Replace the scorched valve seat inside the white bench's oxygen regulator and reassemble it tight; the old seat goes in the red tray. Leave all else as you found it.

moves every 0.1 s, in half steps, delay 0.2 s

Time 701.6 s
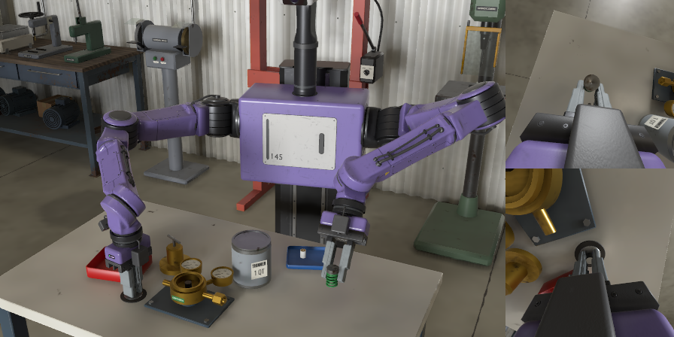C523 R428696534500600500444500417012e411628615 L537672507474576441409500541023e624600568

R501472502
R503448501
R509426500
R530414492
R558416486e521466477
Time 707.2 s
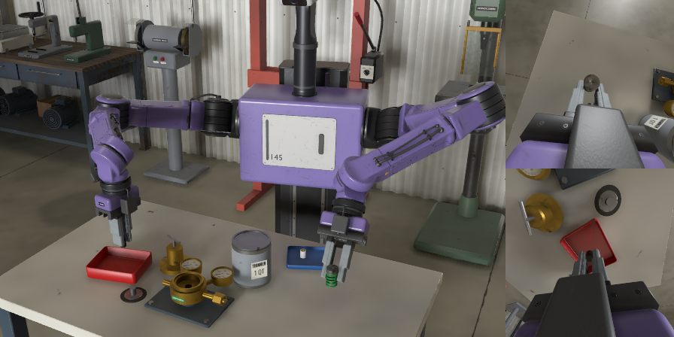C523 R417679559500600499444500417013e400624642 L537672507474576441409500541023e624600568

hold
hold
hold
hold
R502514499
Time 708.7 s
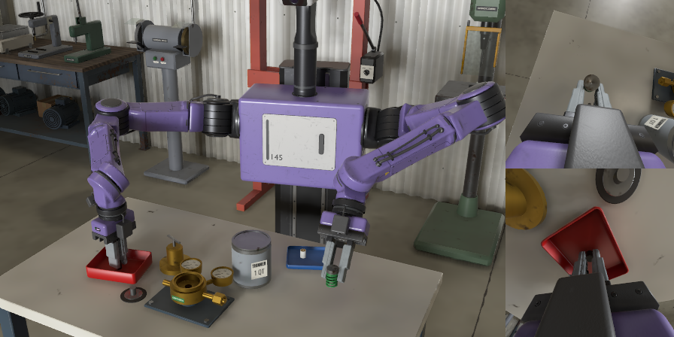C523 R414694560500600500444500417013e400628642 L537672507474576441409500541023e624600568

hold
hold
R501500502500500500500
R501496502
R500486500
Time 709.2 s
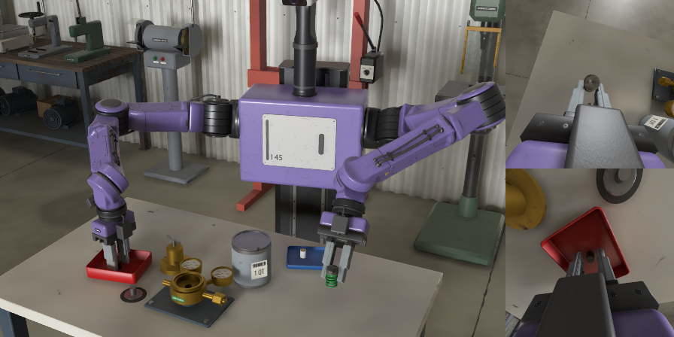C523 R414695561500600500444500417028e400628642 L537672507474576441409500541023e624600568

R500470500
R500440500
R508414502e500484509
R535404513e500482509
R566412523e500484509
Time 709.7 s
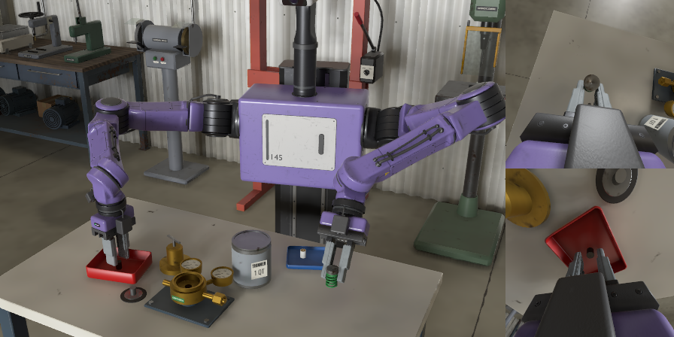C523 R415688561500600500444500417028e400626643 L537672507474576441409500541023e624600568

R600438536
R626468544
R640490550
R648500552
R651504553
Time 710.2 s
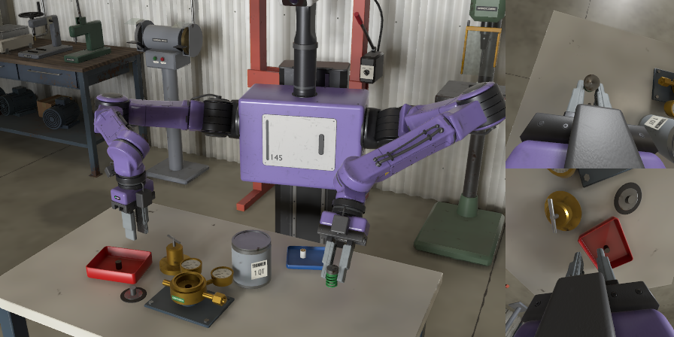C523 R432676567500600500444499417028e400623644 L537672507474576441409500541023e624600568

R651504553e510480460
R651504553
R651504553
R651506553
R652506550e543458409
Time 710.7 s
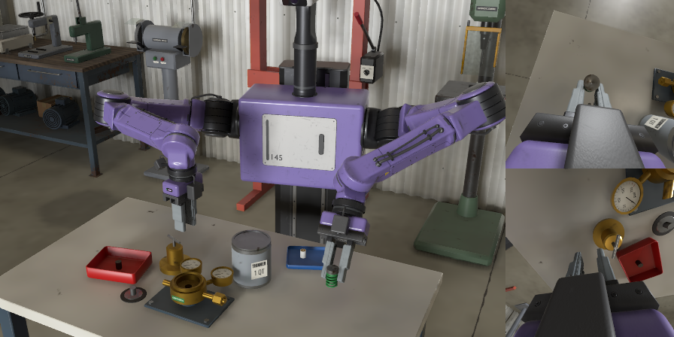C523 R463677577499600500444499417028e402619636 L537672507474576441409500541023e624600568

R654506542e559456396
R656504530e577454384
R658504513e596458376
R659504494e613462375
R656504472e625472380
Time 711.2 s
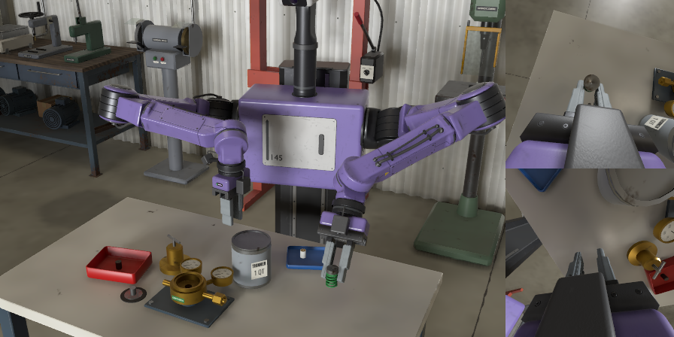C523 R489678583499600500444499417028e414610617 L537672507474576441409500541023e624600568

R653506458e632480392
R650506444e636494403
R642512442e632506417
R616530449e608520435
R583548465e578532452
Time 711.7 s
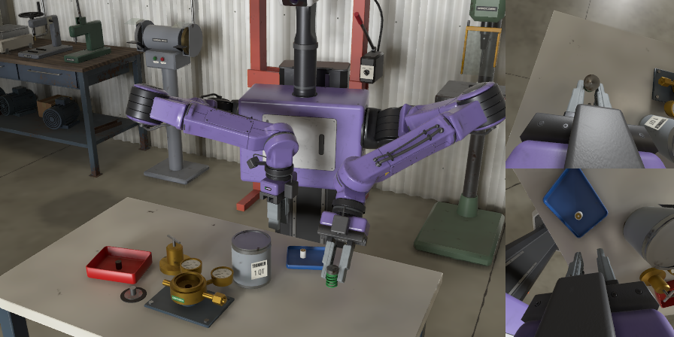C523 R517679575499600501444500417028e438606596 L537672507474576441409500541023e624600568

R548552480
R524542489
hold
R503512498
hold
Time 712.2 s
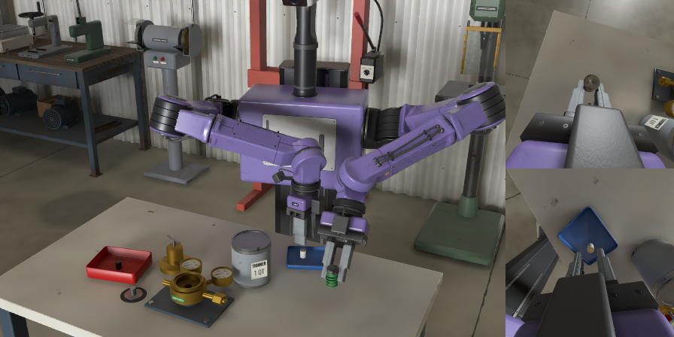C523 R528686570500600500444500417028e449610589 L537672507474576441409500541023e624600568

hold
hold
R497510502
R495522503
R495534503
R496540500
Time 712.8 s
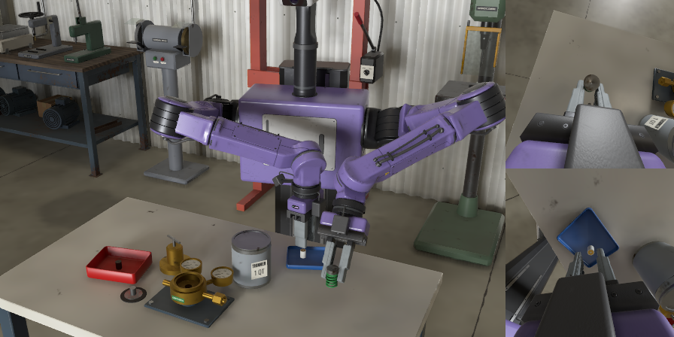C523 R528688571500600500444500417028e449611589 L537672507474576441409500541023e624600568

R498536501
R500528500
Re498514497
hold
hold
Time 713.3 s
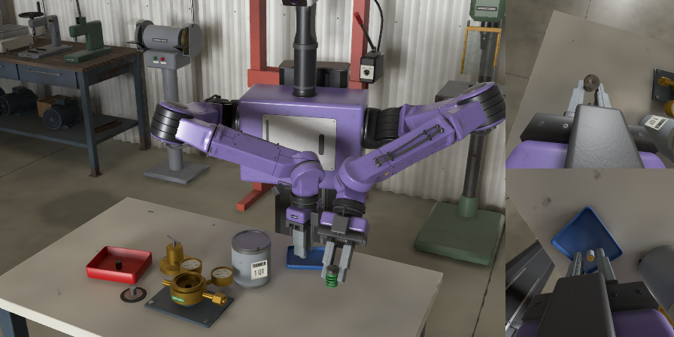C523 R527694571500600500444500417028e449614588 L537672507474576441409500541023e624600568

hold
hold
R500500500500500500472
hold
hold
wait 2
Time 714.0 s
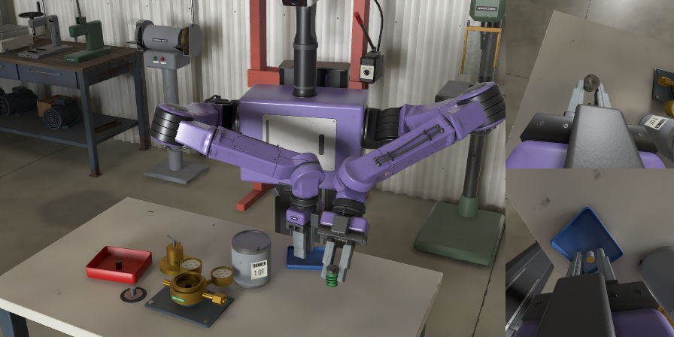C523 R527694571500600500444500417028e449615588 L537672507474576441409500541023e624600568

hold
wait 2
R500488500
R500472500
R500442500
R501416502e494456517
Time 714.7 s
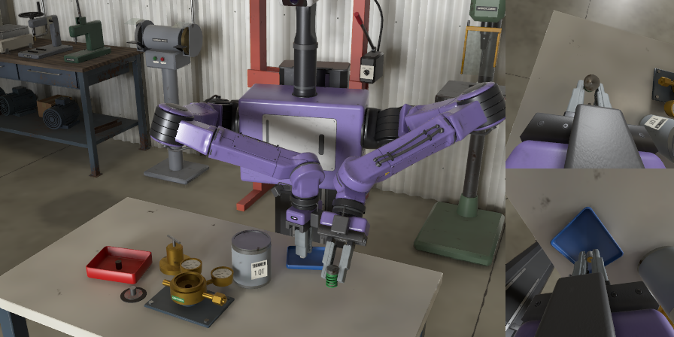C523 R527693570500600500444500417012e449614588 L537672507474576441409500541023e624600568

R500394500e492446523
R496384500e491444525
R486382492e484444529
R471386482e477450533
R445406462e459468534
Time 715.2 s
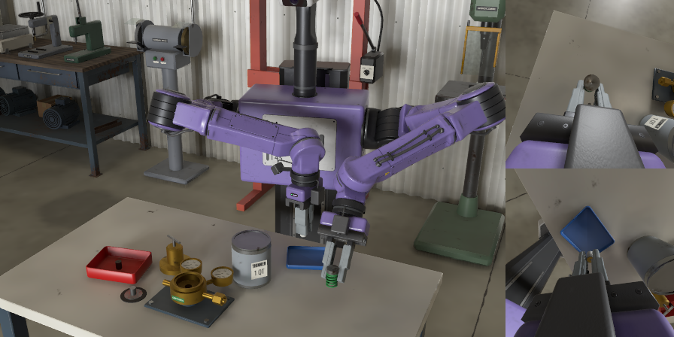C523 R527675570500600500444500417012e447605592 L537672507474576441409500541023e624600568

R419430445e447488532
R396460428e436508529
R382484419e434522525
R375498416e436530524
R375504416e443534521
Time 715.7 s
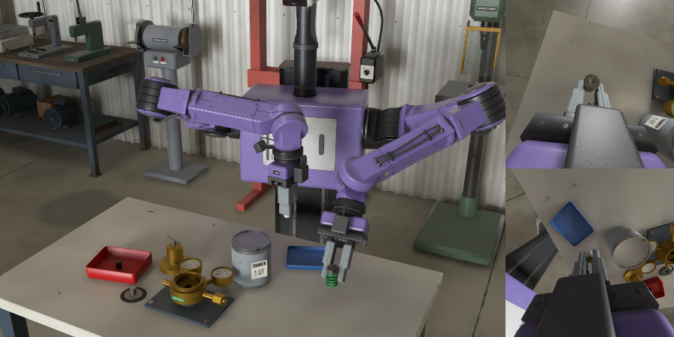C523 R512661560501600500444501417012e437602598 L537672507474576441409500541023e624600568

R375506416e449534519
R374506414e458534514
R374506414e466532512
R374506414e473532508
R374506414e480530505
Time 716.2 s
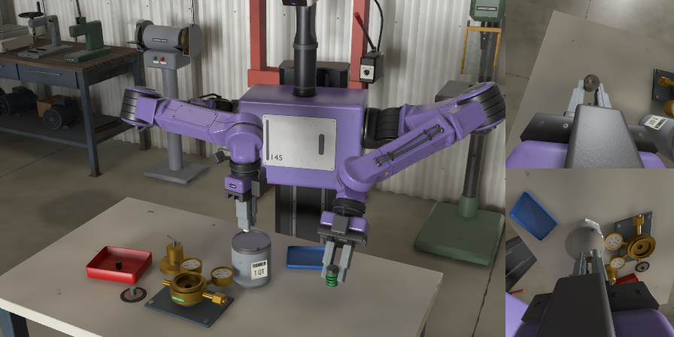C523 R488662544501600501444501417012e428609602 L537672507474576441409500541023e624600568

R377508415e487530501
R388520423e493532495
R404538435
R433558455
R463572475
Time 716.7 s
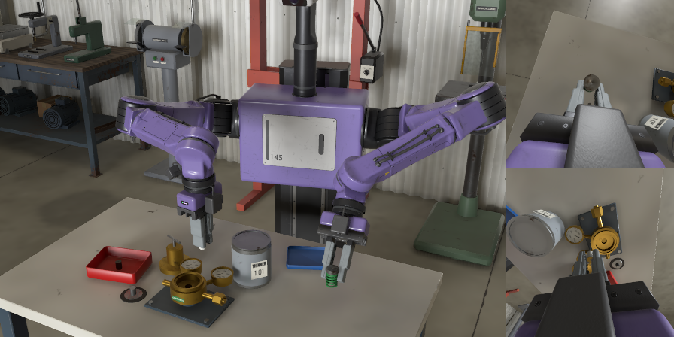C523 R466665528501600501444501417012e425615601 L537672507474576441409500541023e624600568

R485578490
R496576497e491538500
R500560500e495530498
R500542500e496522500
Re499512498
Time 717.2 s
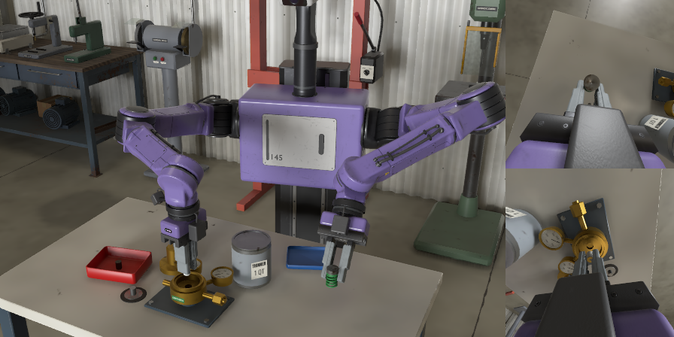C523 R461679525500600500444500417012e424622600 L537672507474576441409500541023e624600568

hold
hold
hold
R500506500
R500512500
R500520500
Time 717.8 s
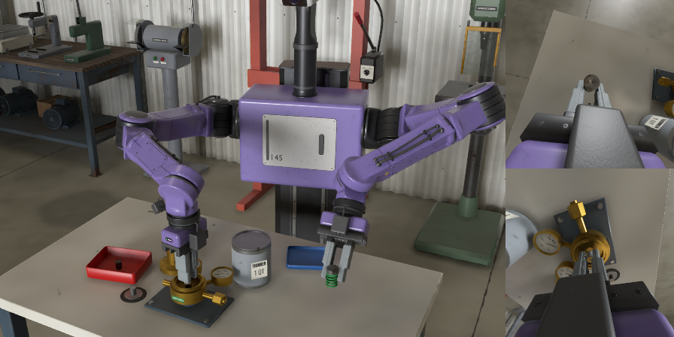C523 R461682525500600500444500417012e424623600 L537672507474576441409500541023e624600568

R500522500
R500520500
R500516500
hold
hold
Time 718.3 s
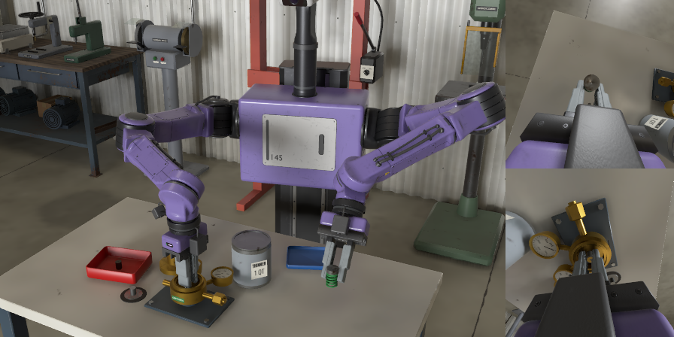C523 R461685525500600500444500417012e424625600 L537672507474576441409500541023e624600568

hold
R500514500
R500518500
R500526500
R498530501
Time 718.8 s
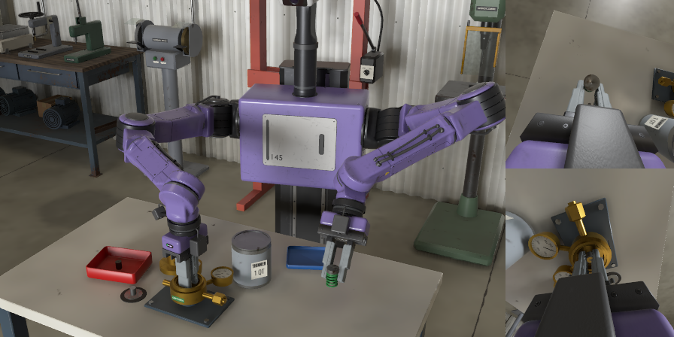C523 R461685525500600500444500417012e424625600 L537672507474576441409500541023e624600568

R498532501
R498528501
R498530501
hold
hold
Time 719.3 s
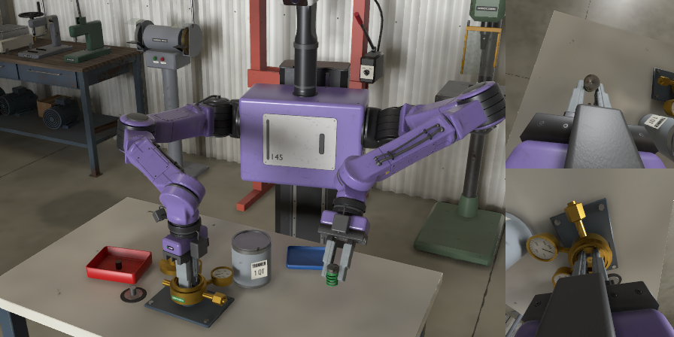C523 R461686525500600499444499417013e424625600 L537672508474576441409500541023e624600568

hold
R498516501
R498506501502500499510
R498504501502500499507e497506502
R500500500
hold
R500498500
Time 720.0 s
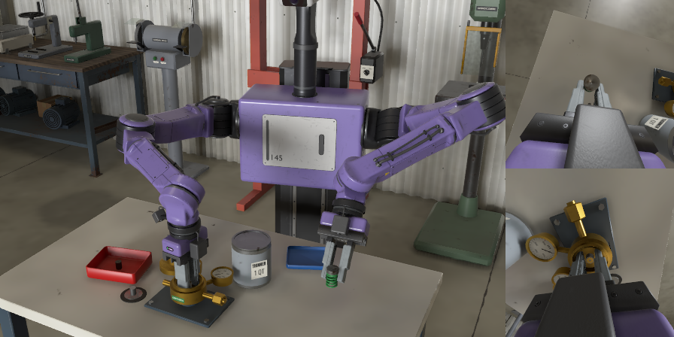C523 R461687525500600500444500417020e424626600 L537672507474576441409500541023e624600568

R500488500
R500476500
R498452501
R489436504
R457442513
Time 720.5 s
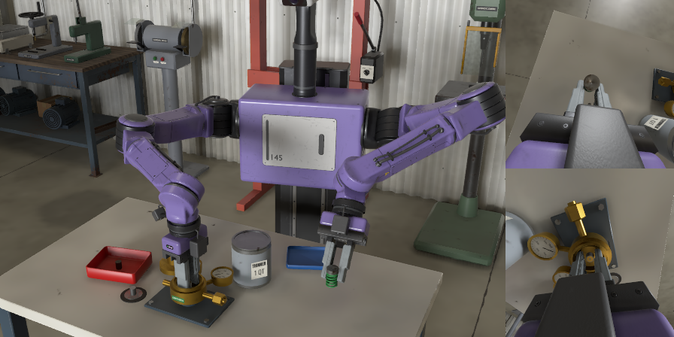C523 R461683525500600500444500417020e424624600 L537672507474576441409500541023e624600568

R419466522500500500509e459494541
R387492531e445510554
R369510536e440520561
R365520537e444520563
R373530534e453520559
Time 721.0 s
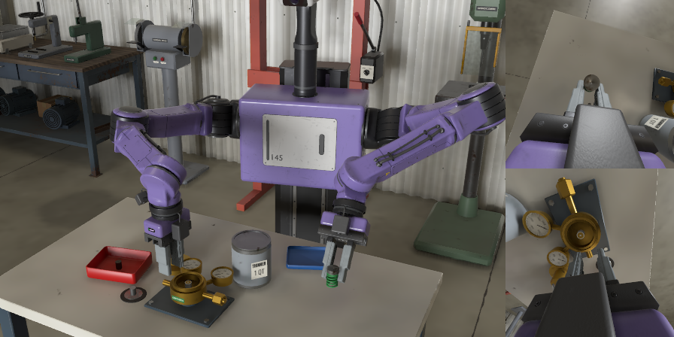C523 R447677529501600500444500417029e417623607 L537672507474576441409500541023e624600568

R403544527e466524542
R435554518e477530529
R466550510e489522513
R484538504e494518506
R497520502
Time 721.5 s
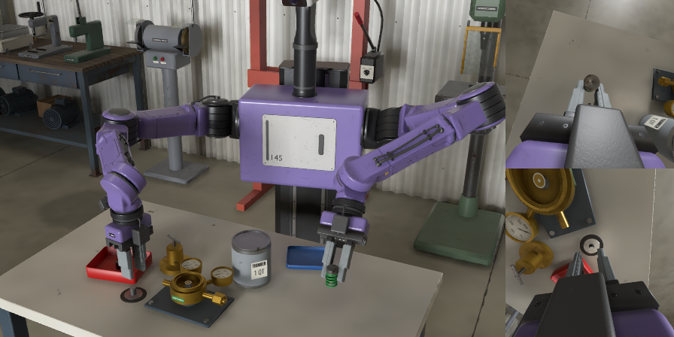C523 R429685534501600500444500417029e410627616 L537672507474576441409500541023e624600568

hold
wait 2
R500500500
hold
hold
R500512500
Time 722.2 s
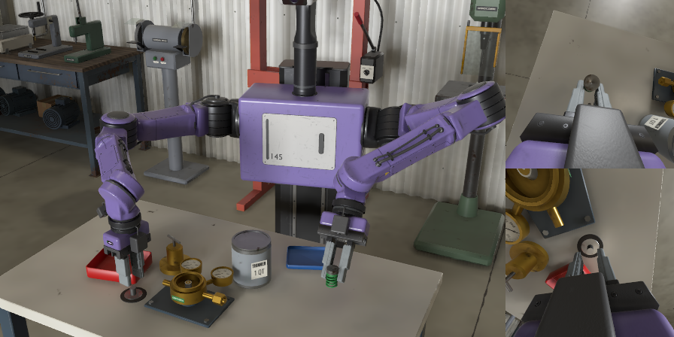C523 R428688534500600500444500417029e410628616 L537672507474576441409500541023e624600568

R501524497
R501538497
R499544498
R500538500
R501530502
R501518502
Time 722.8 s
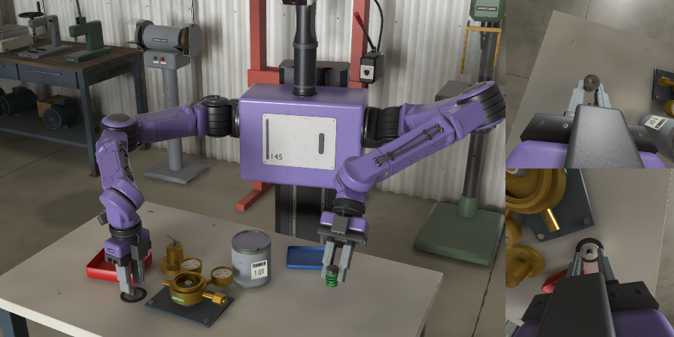C523 R428694533500600500444500417029e410630615 L537672507474576441409500541023e624600568

hold
hold
hold
R500500500500500500471
hold
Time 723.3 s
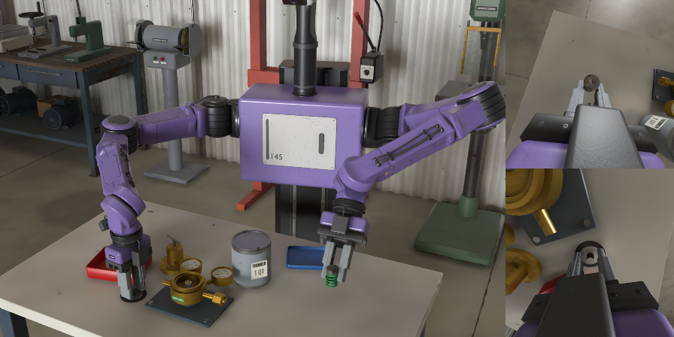C523 R428696534500600500444500417029e410631615 L537672507474576441409500541023e624600568

hold
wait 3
R500484500
R500466500
R502432499
R506404499e503464501
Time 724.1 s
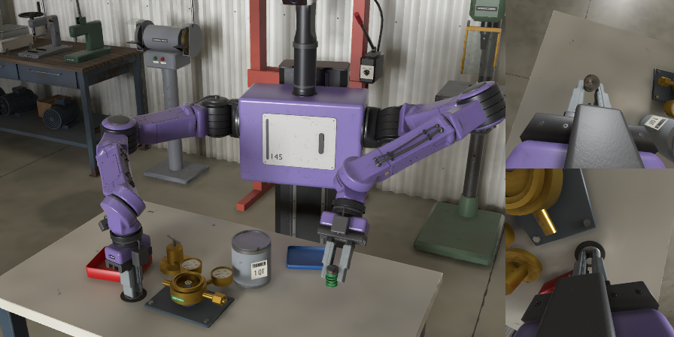C523 R428695533500600500444500417012e410631615 L537672507474576441409500541023e624600568

R527386494e510460492
R550382488
R587402479
R617428471
R639460466e559470437
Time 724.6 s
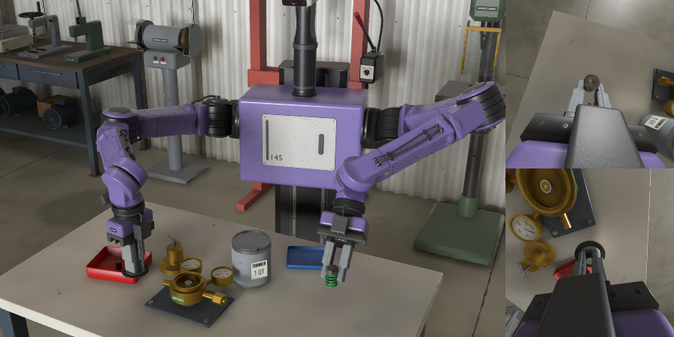C523 R434676532500600500444500417012e412623613 L537672507474576441409500541023e624600568

R643486464e564482434
R619520470e552504446
R587548479e538518458
R549554489e520524475
R523544496
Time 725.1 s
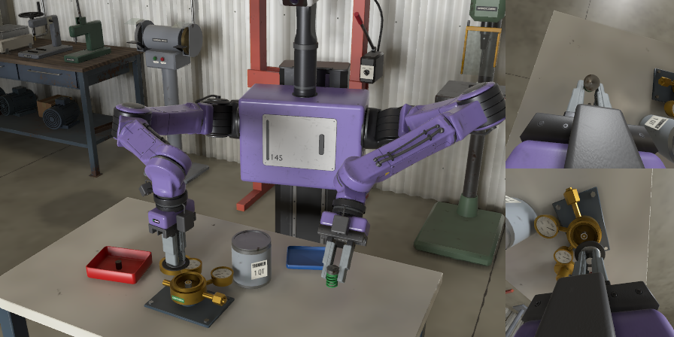C523 R458673526500600500444500417012e423620602 L537672507474576441409500541023e624600568

hold
R503512501
hold
hold
hold
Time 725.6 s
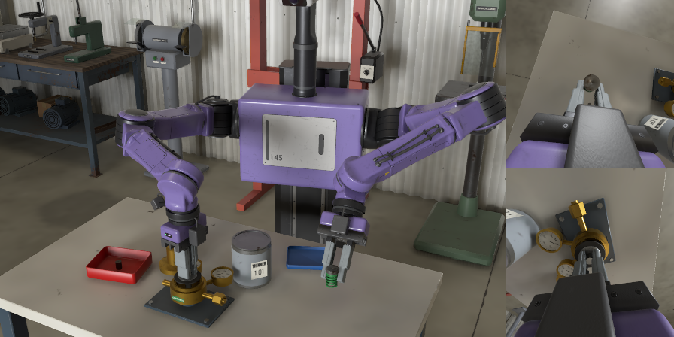C523 R461679525500600500444500417012e424622601 L537672507474576441409500541023e624600568

hold
R500506500
R500512500
R499518498
R497518499
hold
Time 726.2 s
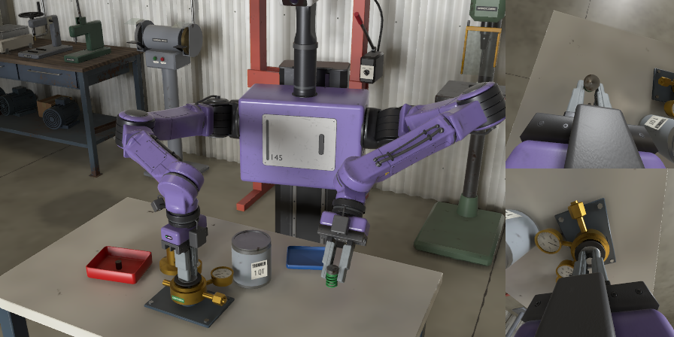C523 R461681525500600500444500417012e424623600 L537672507474576441409500541023e624600568

R498506501
hold
hold
R500504500500500500514 L492500502
R500502500 L480498505
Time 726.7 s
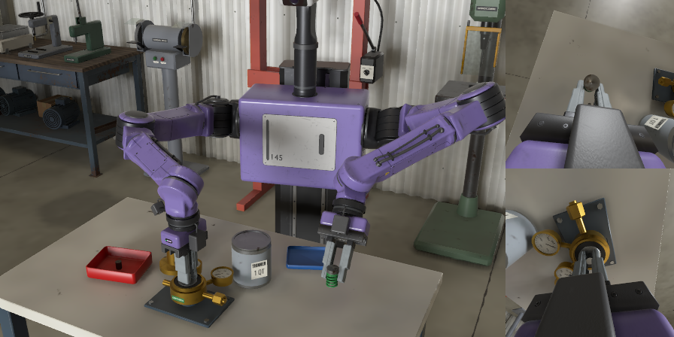C523 R461682525500600500444500417012e424623600 L537672507474576441409500541023e624600568

L457498510
R500496500 L435496515
R500486500500490500500 L408494524
R498472501500480500500 L386494529e400486469
R497446504500466500500 L368494535e386490468
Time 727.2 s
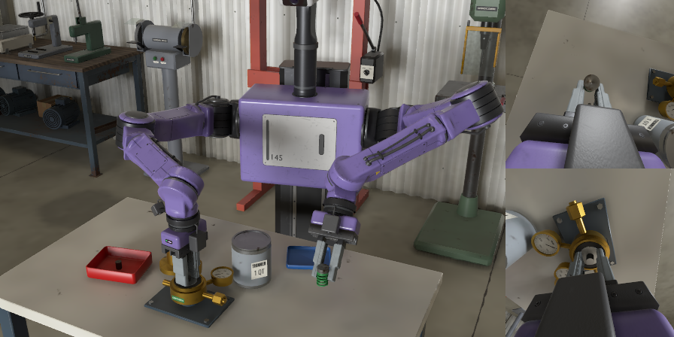C523 R461682525500600500444500417026e424623600 L529672509474576441409500540023e617598565

R494424515500456500500 L362494536
R486430549500450500500e467482535 L357494536
R474452585500446500537e439492564 L357494539
R462480617500446500500e419510589 L357494539
R456500635500446500500 L355492540
